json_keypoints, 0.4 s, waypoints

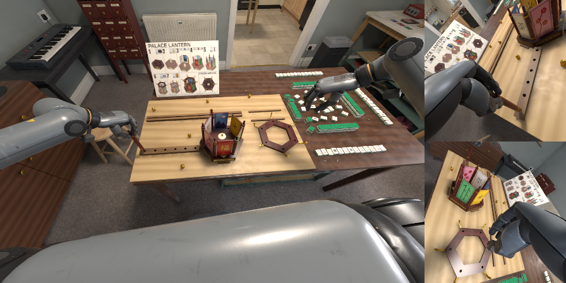R 452 -442 267, 1 0 -100, 57 82 1, 11, tips 17 33 123, 25 60 125, 6 60 124, -13 40 67. L 498 271 176, 0 0 -100, -70 71 0, 6, tips 17 -35 123, 24 -57 124, 6 -59 124, -13 -40 61. Base. Head -8 58. Camera 119 -10 647, 53 -8 -84, -14 -99 0
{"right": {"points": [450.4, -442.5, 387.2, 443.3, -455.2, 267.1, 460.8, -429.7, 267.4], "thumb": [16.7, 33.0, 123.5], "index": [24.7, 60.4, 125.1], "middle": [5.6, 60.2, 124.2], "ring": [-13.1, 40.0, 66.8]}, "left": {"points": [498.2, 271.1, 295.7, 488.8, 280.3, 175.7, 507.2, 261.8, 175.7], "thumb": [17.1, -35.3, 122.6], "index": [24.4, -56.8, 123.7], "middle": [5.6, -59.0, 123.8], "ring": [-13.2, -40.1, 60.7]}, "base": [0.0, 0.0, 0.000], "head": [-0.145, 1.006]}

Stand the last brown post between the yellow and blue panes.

{"right": {"points": [450.3, -442.6, 387.2, 443.4, -455.1, 267.1, 460.6, -430.1, 267.3], "thumb": [16.8, 33.1, 123.5], "index": [24.3, 59.8, 125.0], "middle": [5.6, 59.6, 124.2], "ring": [-13.2, 39.8, 66.9]}, "left": {"points": [498.4, 271.0, 316.3, 491.1, 278.1, 196.3, 505.1, 263.9, 196.3], "thumb": [18.8, -51.4, 116.6], "index": [23.5, -49.2, 120.8], "middle": [5.6, -50.8, 120.2], "ring": [-13.3, -41.1, 57.5]}}
